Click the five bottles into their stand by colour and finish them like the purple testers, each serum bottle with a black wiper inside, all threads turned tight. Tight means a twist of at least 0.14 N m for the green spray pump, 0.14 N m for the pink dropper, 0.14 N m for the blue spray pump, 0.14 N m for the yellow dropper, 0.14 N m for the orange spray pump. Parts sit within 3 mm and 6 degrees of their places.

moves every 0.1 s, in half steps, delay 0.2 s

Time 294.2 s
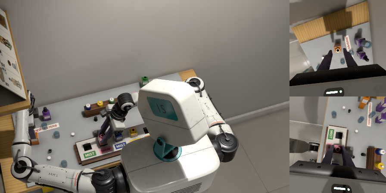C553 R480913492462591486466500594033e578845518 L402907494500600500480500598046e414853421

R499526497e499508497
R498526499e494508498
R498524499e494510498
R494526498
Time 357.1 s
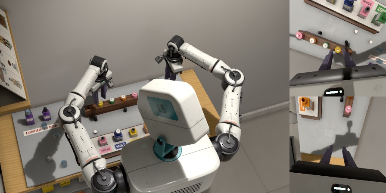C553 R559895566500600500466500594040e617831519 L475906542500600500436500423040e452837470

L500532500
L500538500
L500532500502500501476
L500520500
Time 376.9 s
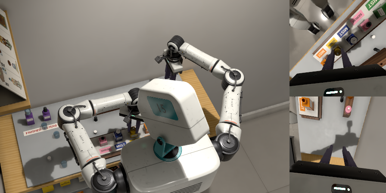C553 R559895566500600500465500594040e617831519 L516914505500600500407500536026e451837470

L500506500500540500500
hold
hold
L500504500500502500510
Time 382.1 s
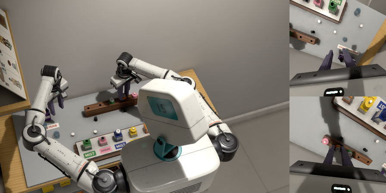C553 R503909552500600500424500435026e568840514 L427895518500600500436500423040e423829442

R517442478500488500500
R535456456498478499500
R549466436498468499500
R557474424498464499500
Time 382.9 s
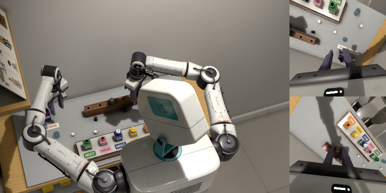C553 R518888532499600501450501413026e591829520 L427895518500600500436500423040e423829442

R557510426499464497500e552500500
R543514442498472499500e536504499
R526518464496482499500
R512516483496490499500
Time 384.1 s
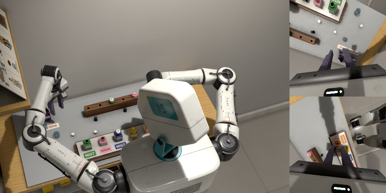C553 R534892512500600500483500401026e608830521 L427895518500600500436500423040e423829442

R500552500502500501500
R500550500
R500540500
R500530500
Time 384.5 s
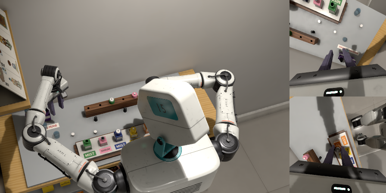C553 R534903512500600500483500401026e608835521 L427895518500600500436500423040e423829442

R500520500
R500510500
R500504500
hold
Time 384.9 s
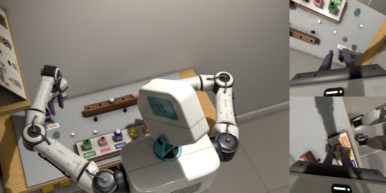C553 R534908512500600500483500401026e608839521 L427895518500600500436500423040e423829442

hold
R500504500500526500500
R500506500500556500500
R500506500500580500500
R500506500500598500500e499498502
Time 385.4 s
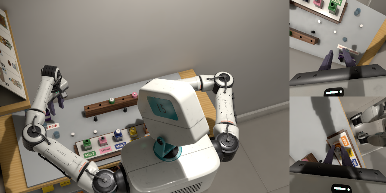C553 R534908512500600500469500405026e608839521 L427895518500600500436500423040e423829442

R500506500500604500500
R500506500500606500500
R500506500500606500500
R500506500500606500500
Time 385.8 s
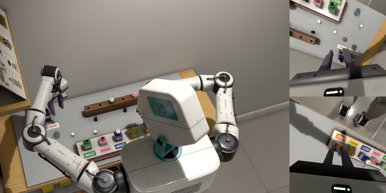C553 R534909512500600500414500449026e608839521 L427895518500600500436500423040e423829442

R500506500500608500500
R500506500500608500500
R500506500500606500500e497496501
R500506500500606500500
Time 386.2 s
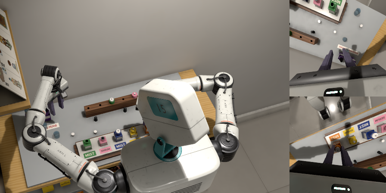C553 R534909512500600500404500527026e608839521 L427895518500600500436500423040e423829442

R500506500500606500500
R500506500500606500500
R500506500498606499500
R500506500498606499500
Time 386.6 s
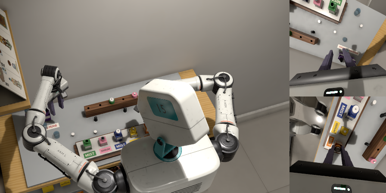C553 R534909512500600501452499588026e608839521 L427895518500600500436500423040e423829442

R500506500500608500500
R500506500500608500500
R500506500499606502500
R500506500499606502500
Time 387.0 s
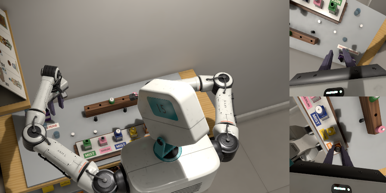C553 R534909512500600500531500595026e608840521 L427895518500600500436500423040e423829442

R500506500500606500500e502496501
R500506500500606500500
R500506500499608502500
R500506500499608502500
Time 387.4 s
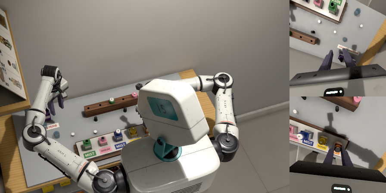C553 R534909512500600501590500545026e608840521 L427895518500600500436500423040e423829442

R500506500500606500500
R500506500500606500500
R500504500499606502500
R500504500499604502510
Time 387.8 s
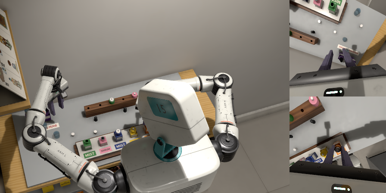C553 R534909512501600500594500466026e608840521 L427895518500600500436500423040e423829442

R500502500500590500500
R500500500500568500500
R500500500501538503500
hold
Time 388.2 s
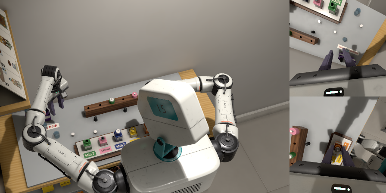C553 R534909512501600500549499413036e608841521 L427895518500600500436500423040e423829442

R500500500500502500500
hold
hold
hold
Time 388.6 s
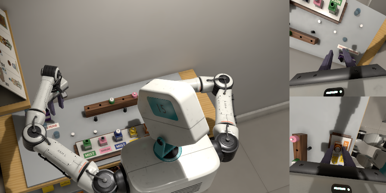C553 R534909512500600500539500408036e609842521 L427895518500600500436500423040e423829442

R500500500500474500500e500494500
R498500499500446500500
R498500499500424500500
R500500500500408500500
R500500500500400500500
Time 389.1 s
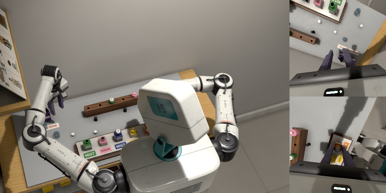C553 R534909512500600500557500418036e608841521 L427895518500600500436500423040e423829443

R500500500500398500500
R500500500500400500500
R500500500500400500500
R500500500500400500500e502490501
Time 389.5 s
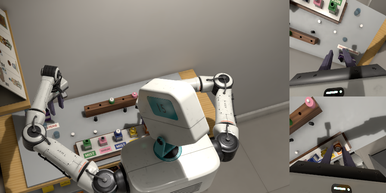C553 R534909512500600500597500477036e608841521 L427895518500600500436500423040e423829442

R500500500500400500500
R500500500500398500500
R500500500500398500500
R500500500500400500500
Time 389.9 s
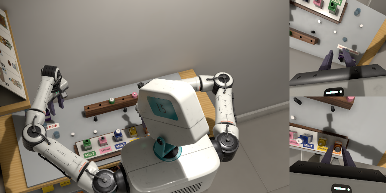C553 R534909512500600500586500551036e608840521 L427895518500600500436500423040e423829442

R500500500500400500500
R500500500500400500500
R500500500500398500500
R500500500500398500500
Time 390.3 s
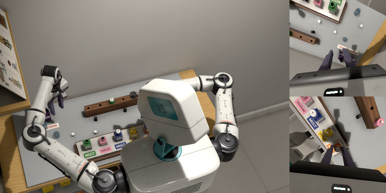C553 R534909512500600500526500597036e608840521 L427895518500600500436500423040e423829442

R500500500500400500500
R500500500500400500500
R500500500500400500500e502490501
R500500500500400500500
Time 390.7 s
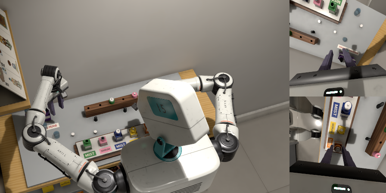C553 R534909512500600500451500587036e608840521 L427895518500600500436500423040e423829442

R500500500500398500500
R500500500500398500500
R500500500501400498500
R500500500501400498500
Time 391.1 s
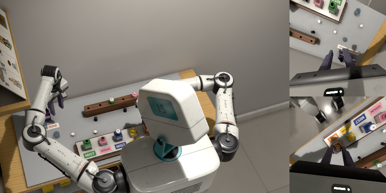C553 R534909512500600500404499528036e608839521 L427895518500600500436500423040e423829442

R500500500500400500500
R500500500500400500500
R500500500500398500500
R500500500500398500500
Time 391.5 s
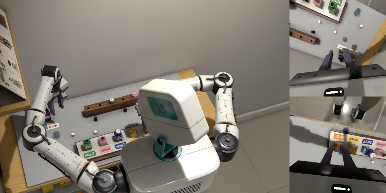C553 R534909512500600500411500454036e608839521 L427895518500600500436500423040e423829442

R500500500500402500480
R500500500500418500500
R500500500500436500500e497492501
R500500500500464500500
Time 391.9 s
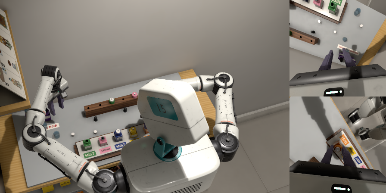C553 R534909512500600500468500405036e608840521 L427895518500600500436500423040e423829442

hold
hold
hold
hold
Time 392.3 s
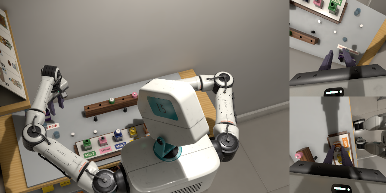C553 R534909512500600500498500400027e608839521 L427895518500600500436500423040e423829442

R500502500500526500500
R500504500500554500500
R500504500500576500500
R500506500500592500500
R500506500500600500500
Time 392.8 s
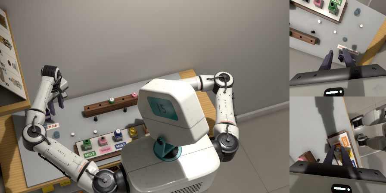C553 R534909512500600500478500402027e608839521 L427895518500600500436500423040e423829442

R500506500500602500500
R500506500500602500500
R500506500500602500500
R500506500500602500500e500500500
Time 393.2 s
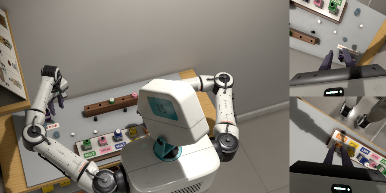C553 R534909512500600500419500442027e608840521 L427895518500600500436500423040e423829442

R500506500500602500500
R500506500500602500500
R500506500498602499500
R500506500498602499500
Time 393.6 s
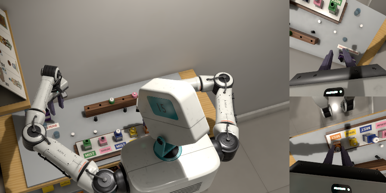C553 R534909512500600500401500515027e608840521 L427895518500600500436500423040e423829442

R500506500500602500500e502498501
R500506500500602500500
R500506500500602500500
R500506500500602500500
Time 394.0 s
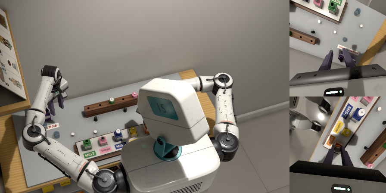C553 R534909512500600500440500580027e608840521 L427895518500600500436500423040e423829442

R500506500500602500500
R500506500499602502500
R500506500499602502500
R500506500500602500500
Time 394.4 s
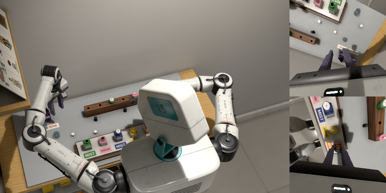C553 R534910512500600500513500599027e608841521 L427895518500600500436500423040e423829442

R500506500500602500500e500502500
R500506500499602502500
R500506500499602502500
R500506500500602500500
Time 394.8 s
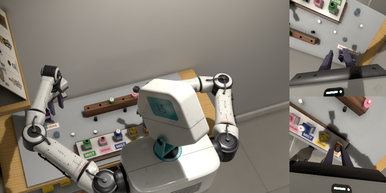C553 R534910512500600500578500562027e608841521 L427895518500600500436500423040e423829442

R500506500500602500500
R500506500499602502500e504500499
R500506500499602502500
R500504500500602500500
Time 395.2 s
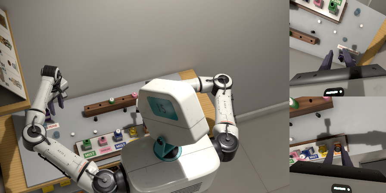C553 R534910512500600500600500490027e608842521 L427895518500600500436500423040e423829442

R500504500500598500510
R500502500500584500509
R500500500500566500500
R500500500500536500500
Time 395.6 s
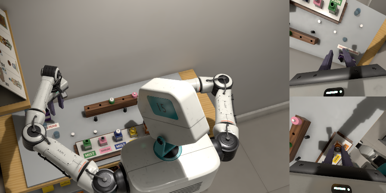C553 R534910512500600500565500424027e608842521 L427895518500600500436500423040e423829442

R500500500500512500500
hold
hold
hold
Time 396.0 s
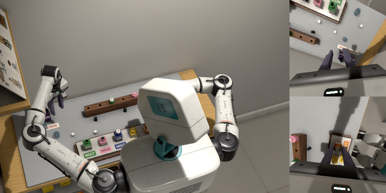C553 R534910512500600500539500408036e608843521 L427895518500600500436500423040e423829442

hold
R500500500500472500500
R500500500500442500500
R498500499500420500500
R498500499500404500500
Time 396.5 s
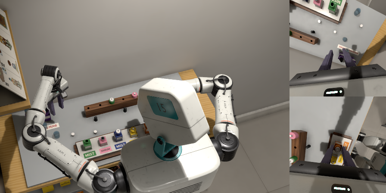C553 R534910512500600500552500415036e608843521 L427895518500600500436500423040e423829442

R500500500500396500500
R500500500500394500500e504490501
R500500500500394500500
R500500500500396500481
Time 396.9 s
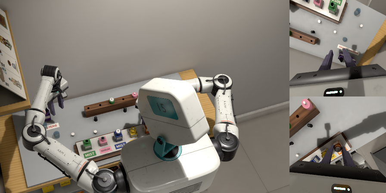C553 R534910512500600500596500471036e608843521 L427895518500600500436500423040e423829442

R500500500500412500500
R502500501500432500500
R500500500500462500500
R500500500
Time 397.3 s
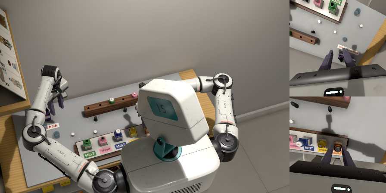C553 R534910512500600500591500541036e608841521 L427895518500600500436500423040e423829442

hold
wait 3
R500502500500526500500
R500504500500554500500
R500504500500578500500
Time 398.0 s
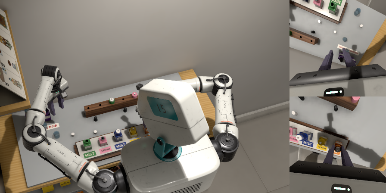C553 R534910512500600500586500550027e608841521 L427895518500600500436500423040e423829442

R500506500500594500500
R500506500499602502500
R500506500499604502500e504500499
R500506500500604500500
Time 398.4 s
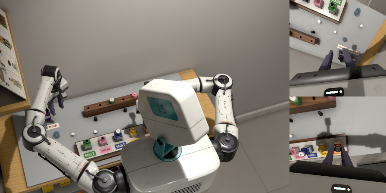C553 R534910512500600500600500498027e608842521 L427895518500600500436500423040e423829442

R500506500500600500500
R500506500500586500500
R500506500500568500500
R500506500500540500500
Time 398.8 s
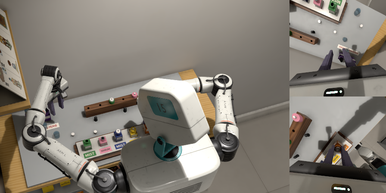C553 R534910512500600500570500429027e608842521 L427895518500600500436500423040e423829442

hold
hold
R500504500500502500510
R500502500500500500509
